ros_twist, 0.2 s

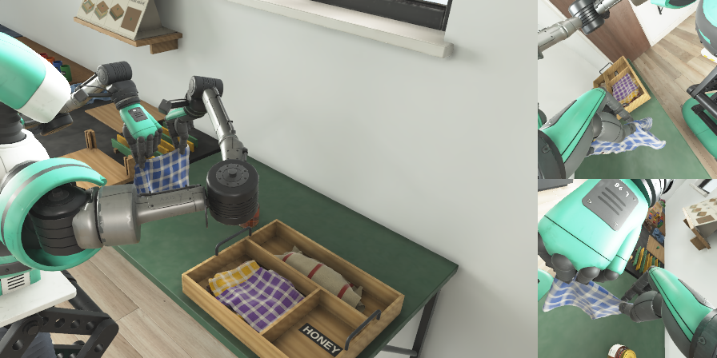R 454 10 283, 1 0 -100, 4 100 0, 0, tips 14 37 125, 16 52 126, 7 45 63, -10 43 56, -22 42 51. L 337 10 284, 0 1 -100, 0 100 1, 0, tips 15 -38 125, 16 -53 126, 6 -45 63, -10 -43 56, -22 -42 51. Base. Camera -208 -934 888, 62 58 -52, 70 -71 5

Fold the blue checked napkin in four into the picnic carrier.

right_twist: {linear: {x: -0.004, y: -0.008, z: 0.001}, angular: {x: 0.00, y: 0.00, z: 0.00}}
right_gripper: {position: 0.000}
right_thumb: {thumb_x: 0.000, thumb_y: 0.000, thumb_z: 0.000}
right_index: {index_x: 0.000, index_y: 0.000, index_z: 0.000}
right_middle: {middle_x: 0.000, middle_y: 0.000, middle_z: 0.000}
right_ring: {ring_x: 0.000, ring_y: 0.000, ring_z: 0.000}
right_little: {little_x: 0.000, little_y: 0.000, little_z: 0.000}
left_twist: {linear: {x: -0.002, y: -0.007, z: 0.003}, angular: {x: 0.00, y: 0.00, z: 0.00}}
left_gripper: {position: 0.000}
left_thumb: {thumb_x: 0.000, thumb_y: 0.000, thumb_z: 0.000}
left_index: {index_x: 0.000, index_y: 0.000, index_z: 0.000}
left_middle: {middle_x: 0.000, middle_y: 0.000, middle_z: 0.000}
left_ring: {ring_x: 0.000, ring_y: 0.000, ring_z: 0.000}
left_little: {little_x: 0.000, little_y: 0.000, little_z: 0.000}
cmd_vel: {linear: {x: 0.000, y: 0.000}, angular: {z: 0.00}}
